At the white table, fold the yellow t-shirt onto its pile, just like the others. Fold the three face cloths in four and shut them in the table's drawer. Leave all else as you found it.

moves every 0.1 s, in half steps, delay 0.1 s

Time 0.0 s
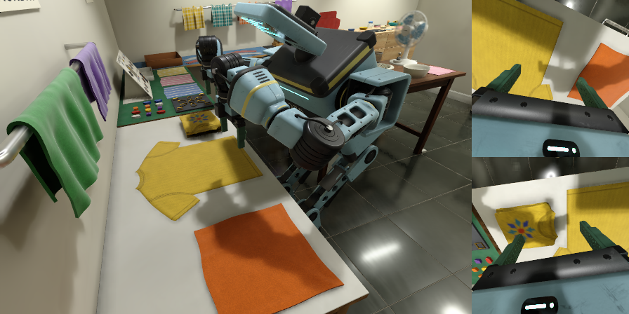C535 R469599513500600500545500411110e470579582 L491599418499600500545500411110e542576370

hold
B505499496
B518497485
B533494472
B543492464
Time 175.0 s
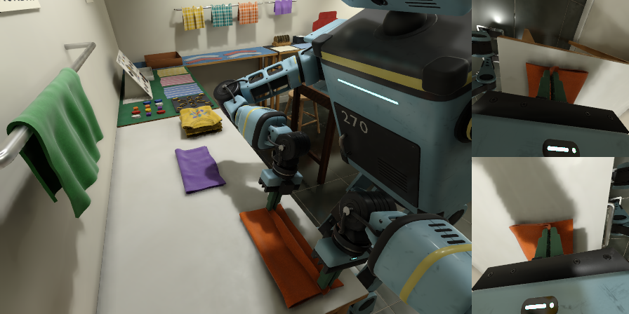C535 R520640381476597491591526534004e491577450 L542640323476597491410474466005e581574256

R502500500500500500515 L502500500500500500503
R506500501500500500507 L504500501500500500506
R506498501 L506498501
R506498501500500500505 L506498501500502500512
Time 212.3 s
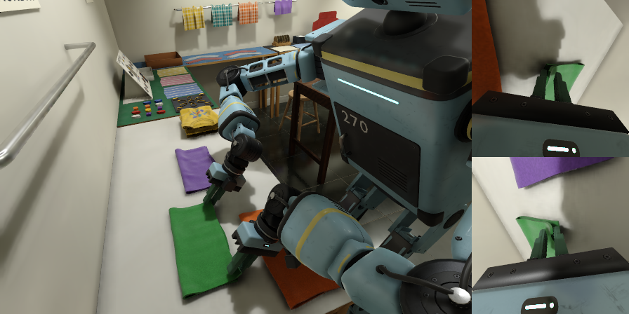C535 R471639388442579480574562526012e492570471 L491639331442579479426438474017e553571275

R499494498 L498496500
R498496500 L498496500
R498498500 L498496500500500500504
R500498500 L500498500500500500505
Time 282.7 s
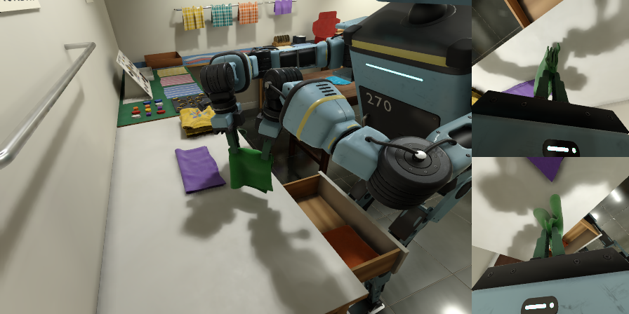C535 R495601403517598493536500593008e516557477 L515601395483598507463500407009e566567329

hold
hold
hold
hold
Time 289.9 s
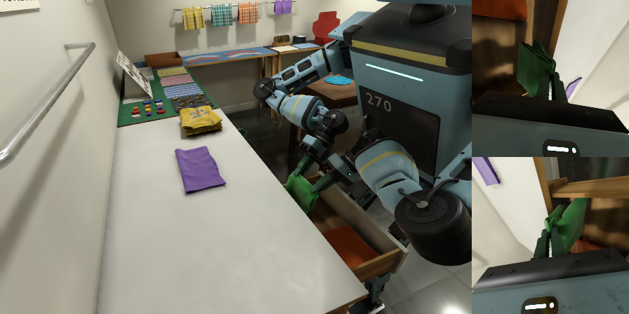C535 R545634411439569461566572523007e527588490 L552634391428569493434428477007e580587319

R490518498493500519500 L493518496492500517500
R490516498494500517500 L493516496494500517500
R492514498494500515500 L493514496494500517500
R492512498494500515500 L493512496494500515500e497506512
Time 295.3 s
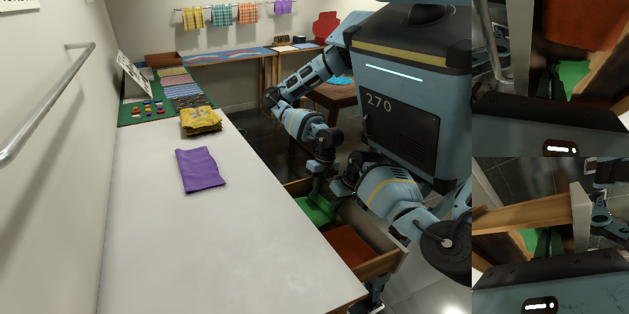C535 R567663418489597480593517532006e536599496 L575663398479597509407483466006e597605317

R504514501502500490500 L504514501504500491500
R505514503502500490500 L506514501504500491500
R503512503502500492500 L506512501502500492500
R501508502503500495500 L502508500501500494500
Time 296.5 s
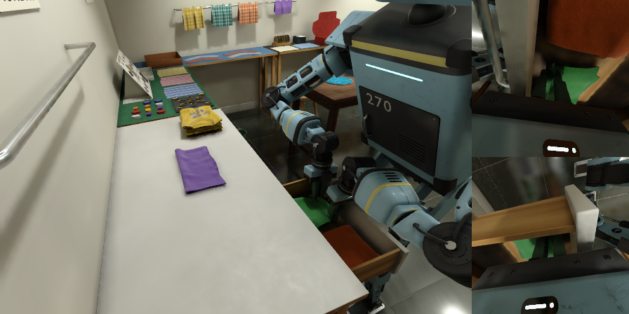C535 R568666419497598483594509533010e536599497 L575666398487598512406491467015e597605316

L496500499
R496498499 L496500499
L496500499
L498498500
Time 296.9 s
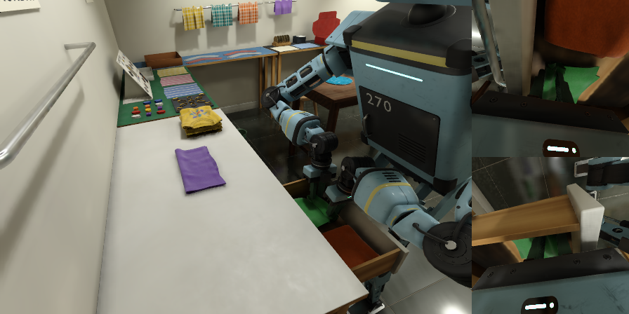C535 R567666418497598483594509533022e535599497 L575666398486598512406491467022e597604316

R500492500 L500490500500500498500
R500480500500500498504e490486498 L500480500500500498504
R500470500 L500472500
R500468500500500498500 L500466500500500498500
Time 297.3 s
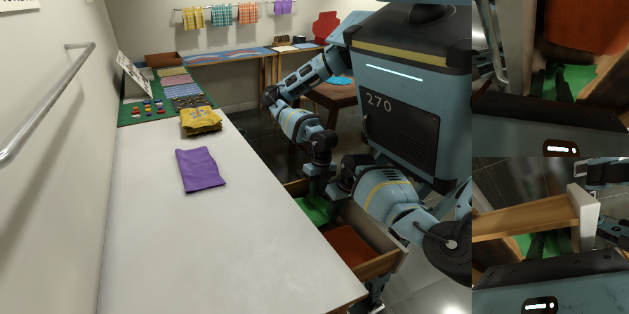C535 R567663418498598483594508533026e535598496 L575663398487599512406492467026e596604316

R500462500500500498497 L500462500e485482492
R498456500 L499458498e483480494
R496452501500500498504 L497452495
R491452502502500500506 L496452493500500500503
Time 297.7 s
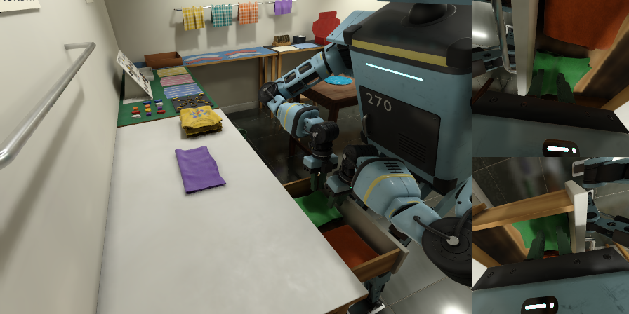C535 R567655418499599483594507533024e532594496 L574655397488599512406493467026e594600315

R487452501 L492452492
R487456501 L490456489499500498503
R485462503 L491460487
R485466503502500500504 L490466489
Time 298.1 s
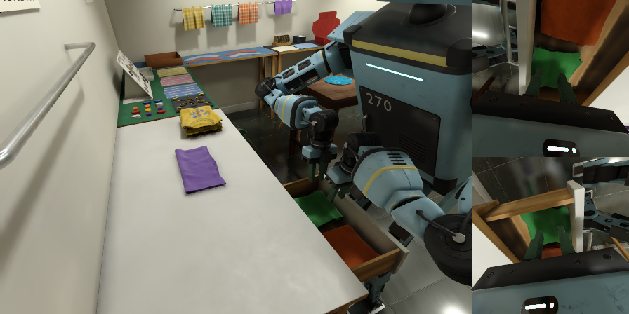C535 R564644419498599483594507533029e529589497 L572643395489599512406493467032e591595313

R487472503 L490472489
R489476502 L492478490498500500500
R494486501 L495488495
L498496500500500500505
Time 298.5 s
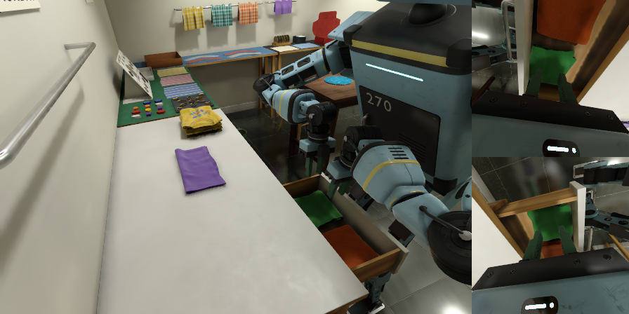C535 R562639419498599484594507533033e527586497 L571639393489599511406493467032e589593311

hold
hold
L500500500500500500497
hold
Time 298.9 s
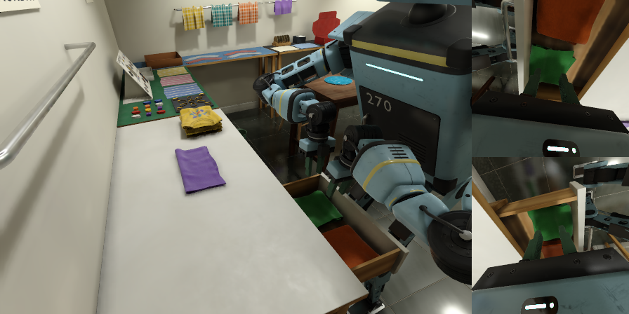C535 R562639419498599484594507533033e527586497 L571639393489599511406493467036e589592311

hold
R488486499500496498500 L493486496500498500500
R478472497503494497505 L485472492500494498500
R472466495503494497500 L482466489500492498500
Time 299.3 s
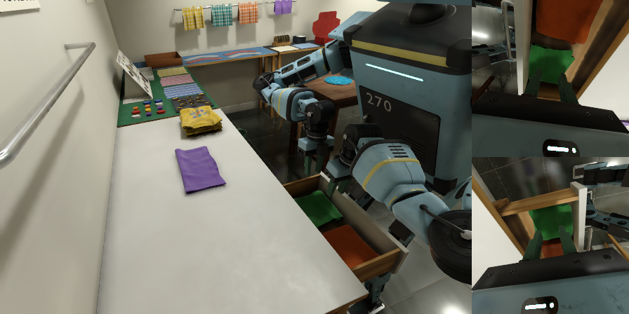C535 R560637419499599485593506535033e527585497 L570636393489599511406493466034e589592311

R472468495501492496500e485466503 L482468489500492498503
R470466495501490496500 L480466489501492496500
R468464494500490498500 L480466491501492496504
R465464492503490497500 L478466490501490496500e489474493
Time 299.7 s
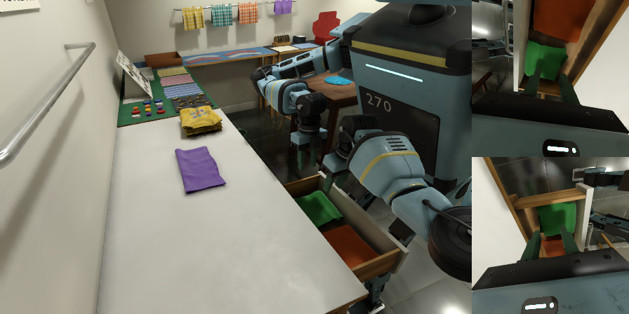C535 R554629418502599486591504541038e524578498 L566629391491599511409496460039e587588310

R464468489503490497504 L476470488503490497500
R462474487501490496500 L474474488503488497500
R461480484501488496500 L474480488501486496500
R455484481500482498500 L474484490500480498500
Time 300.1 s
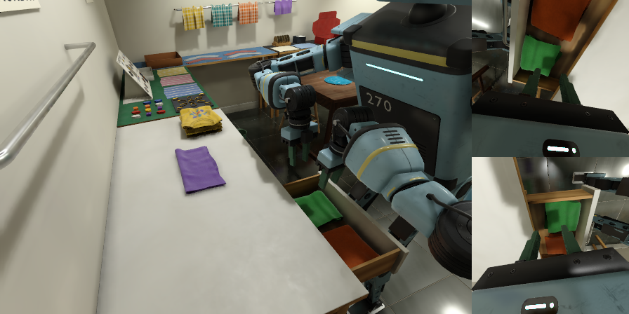C535 R544623415507599488587500549042e521571497 L560622388493599512413499451039e585583309

R454488477500474498500 L471488491502476500504
R451490474500472500500 L469492492501472502500
R445490470500470500504 L464492495500470502500
R444492468500470500500 L464492497500470502500
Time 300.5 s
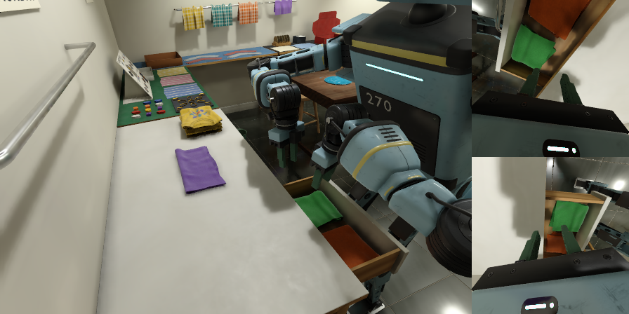C535 R535620411509599489577500563043e520569494 L554621386490599511423499437043e585583309

R442492467498468500500 L461492499501468502500
R442492467498468500500 L461494501501466502500
R444494468498468500500 L463494501501468502503
R444496468500466500500 L463496501501468502500
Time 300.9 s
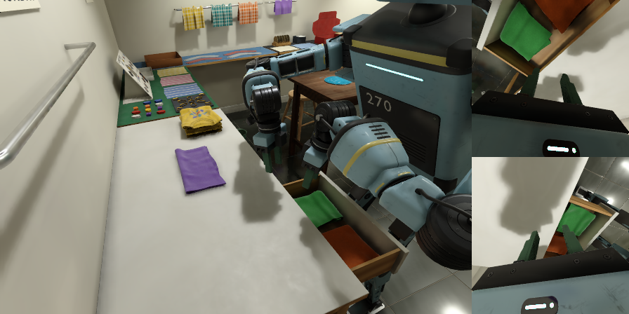C535 R523619404513599491560499580046e519567487 L546619386487599509440499420043e582583312

R448498469500466500500e494484457 L461496501502466500504
R454500470498468500500 L463500499502466500500
R457502473498468501504 L464502497500468502500
R461504472500468502500 L466506498500470502500
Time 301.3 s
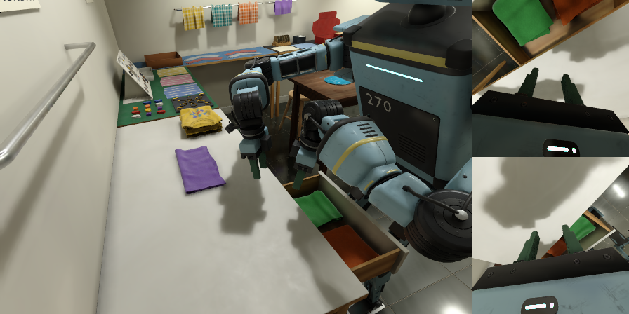C535 R511619397515599495536500593050e517564476 L537619386484599506464500407047e579583316

R464510471500470500500 L466508496500470502500
R468514472500472500500 L468512496500470502505
R472514473500472500500 L470514497500472502500
R476516474500474500500 L473516500500474500500
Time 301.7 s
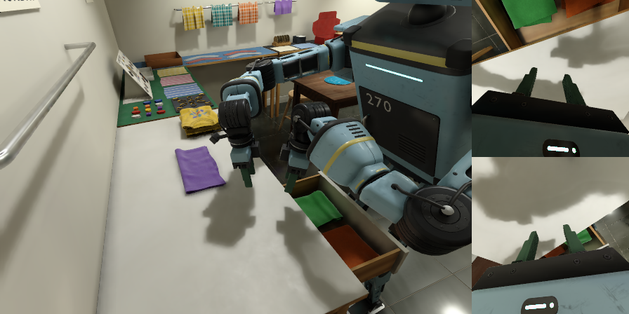C535 R504621391516599498517499599050e518564468 L530621386482598502483499401052e578584319

R477516474498476500503 L474518498500476500500e495500513
R481518477498478500500 L476518498500478502500
R483518477500480502500 L476516498500480502500
R484520480500480502496 L480518497502482500503
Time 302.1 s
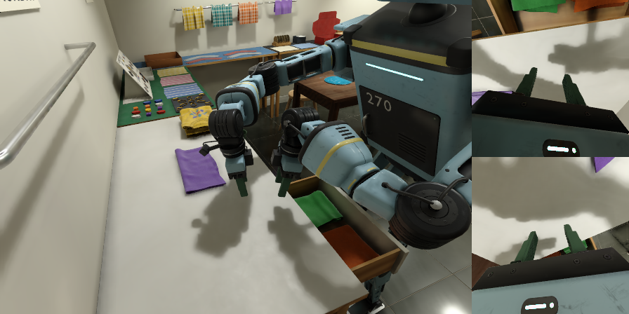C535 R500624386517599500499500600053e520564458 L525624385482598499501499400052e577585322

R486516480500482500497 L480516497502482500500
R488516481500484500500 L482516498500482502500
R490516483500484500500 L484516500500484502496
R489516485500484500500 L484516498500486500500
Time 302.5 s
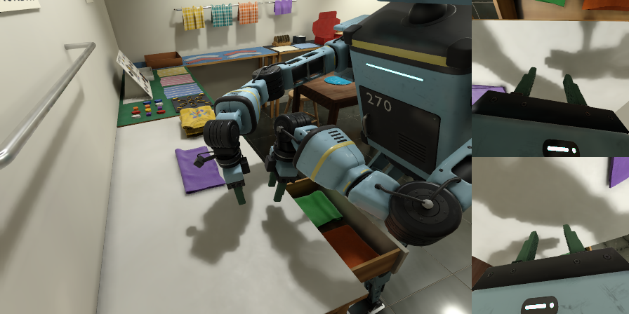C535 R497628382517598503486500599050e523565449 L521628385481598497514499401055e576586325

R491514486500486500500 L486514499500486500500
R494508490 L492508500
R499502496500498502500
L500500500
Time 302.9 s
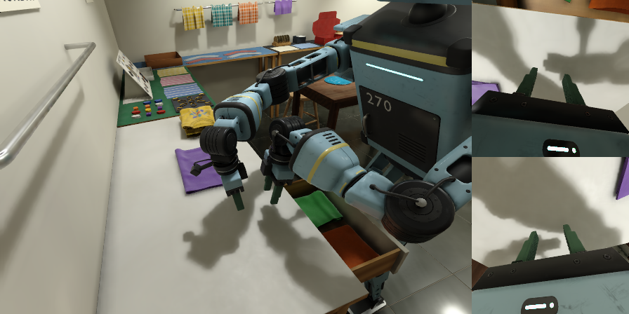C535 R495631380517598504478499598050e526566443 L518630385482598495522500402051e576588327

hold
hold
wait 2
B501497501
B502493501
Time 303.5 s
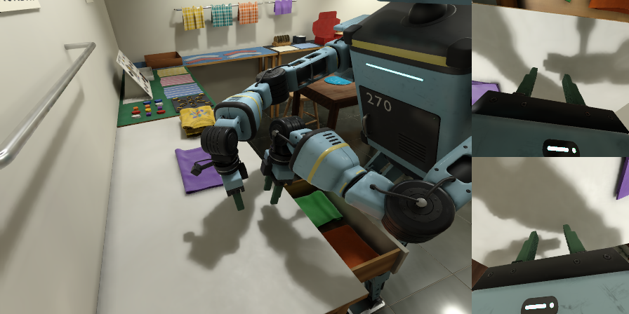C535 R495630380516599504478500598050e526566443 L518630385482598495522500402051e576588327

B503489502
B504485503
B505482504
B506478504
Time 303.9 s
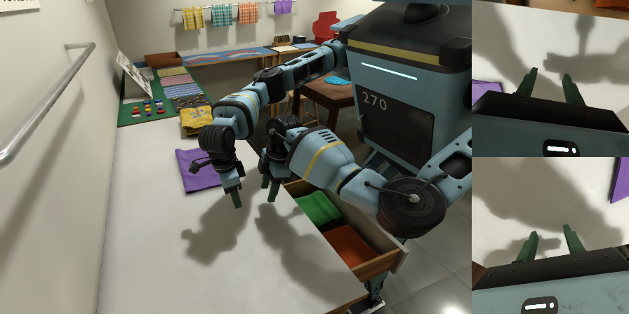C535 R493630382516599504477499597050e523566446 L516630387482598495522500403051e574588330

B507475504
B508473505
B509471505
B510468506
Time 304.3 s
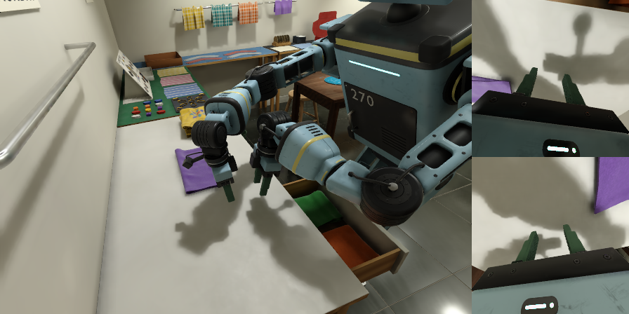C535 R486630390516599505476500597050e514566456 L509630396482598495524500403051e567588341

B510466506
B510464507
B510463507
B511462507
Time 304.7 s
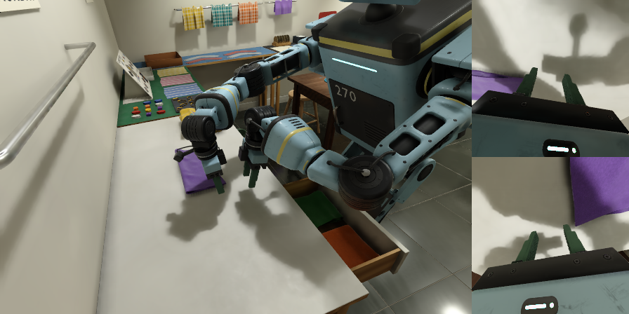C535 R479630399516599505474500597050e507566463 L502630405482598495525500403051e561588349

B511461507
B512461507
B511461508
B511462507
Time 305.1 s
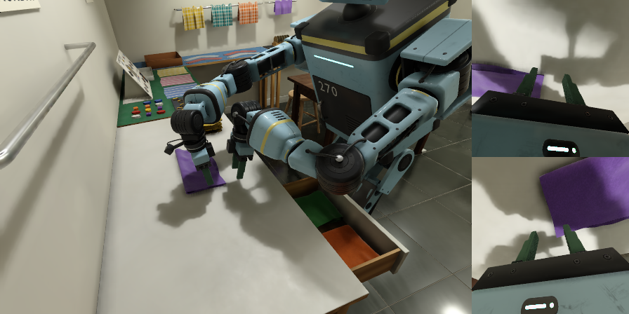C535 R469630410516599505472500596050e496566475 L492630416482598494527499404051e553588362

R500500500 B511463507
B511464507
B510465507
B509466506
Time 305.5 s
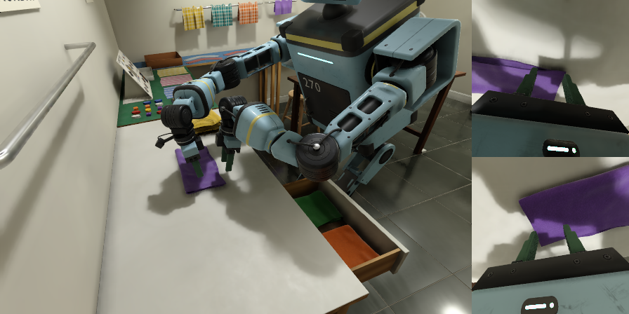C535 R458631421516599506470500595050e482566488 L481630428482598494530499405051e542588376

B509469506
B508472505
B507474505
B507477504
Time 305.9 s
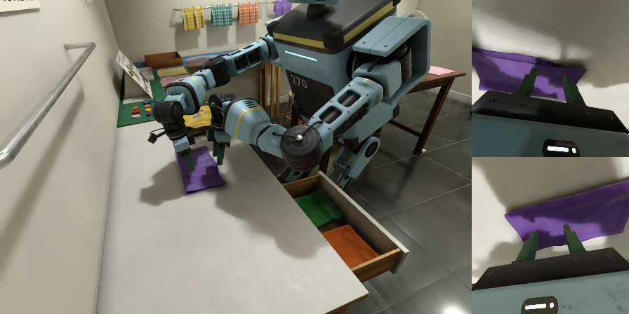C535 R451630428516599506468500595050e475566494 L474630435482598494531499405051e537588383

B506480504
B505484503
B503488502
B502491501
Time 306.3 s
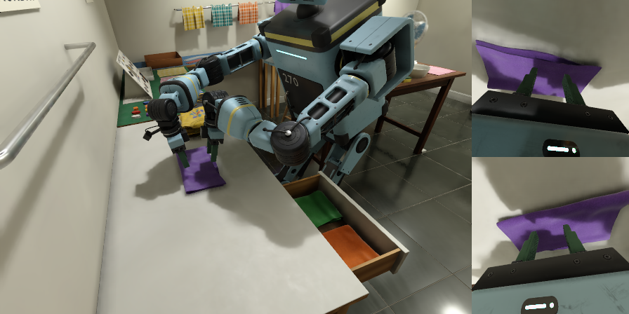C535 R446631433516599506467500595050e469566500 L468630441482598493532499405051e532588390

B501494501
hold
hold
hold
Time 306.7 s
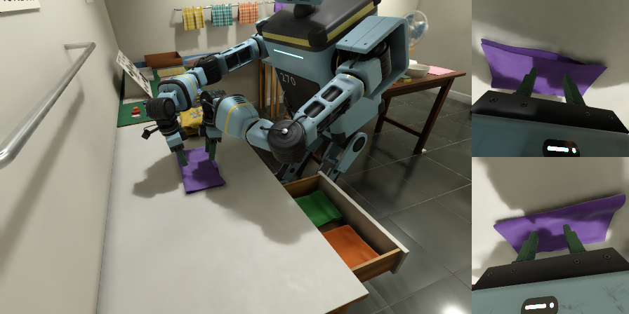C535 R444631435516599506467500594050e468566502 L467630443482598493533499405051e530588392

R500508500 L498508500
R498516501 L494516501
R498526500500500498500 L491526502500500502500
R498530500 L489530502
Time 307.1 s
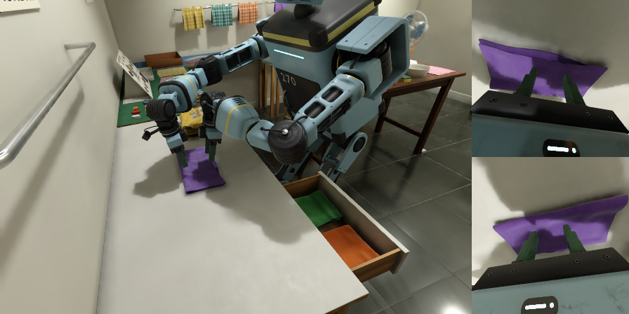C535 R444633435516599506467500594050e469567500 L466633443482598493533500405051e531589393

R500532500500500498500 L491532502
R498530500 L489530502501498502500
R498526500500500498500 L491526502
R498520500 L494520501
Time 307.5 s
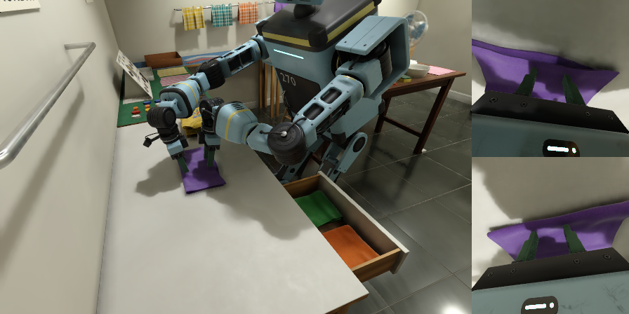C535 R444639435517598506467500594050e471570498 L464639443481598493533500406051e531591394

R500510500 L498510501
hold
hold
L500502500
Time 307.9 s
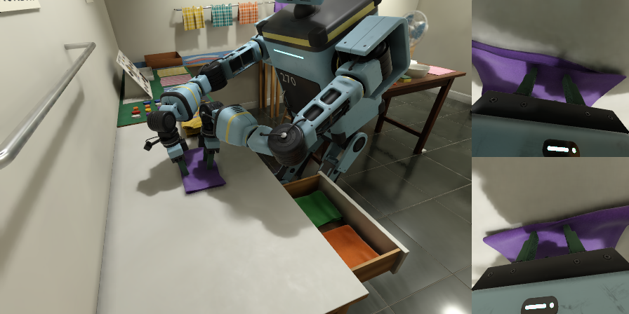C535 R444641435518598507467500594050e472571497 L463641443481598493533500406051e531592395

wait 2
R500502500 L498502500
R500506500 L496506499498500500500
R500510500 L496508501
R500510500 L498508500
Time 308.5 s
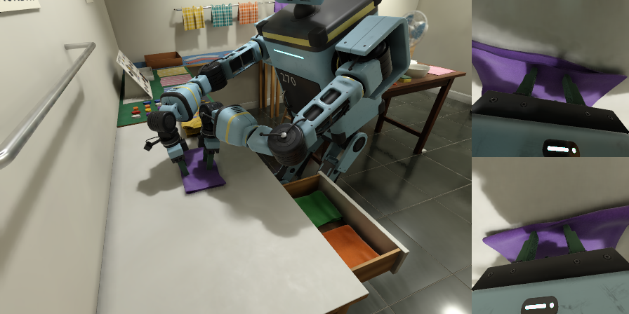C535 R444642435518598506467500594050e473571496 L463642443481598493533500406051e531592395

R500510500
hold
L498508500
hold
R500508500500500500491 L498508500500500500490
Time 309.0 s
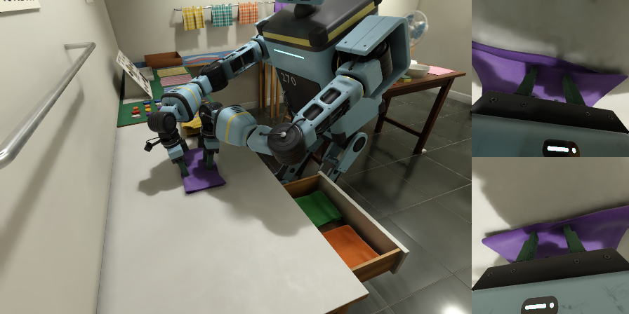C535 R444642435518598506467500594050e473571496 L463642443481598493533500406050e531592396

L498508500500500500490
L498508500500500500490
R500508502500500500503 L500508498500500500504
R500508502500500500495 L500508498500500500496
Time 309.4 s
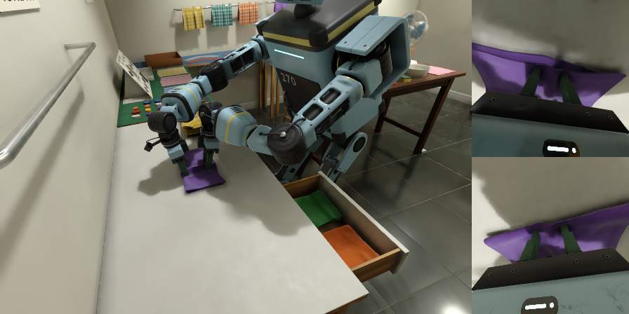C535 R444642435517598506467500594044e473571496 L463642443480598493533500406042e531592396

hold
hold
hold
R500508500500500498492 L500508498500500500492
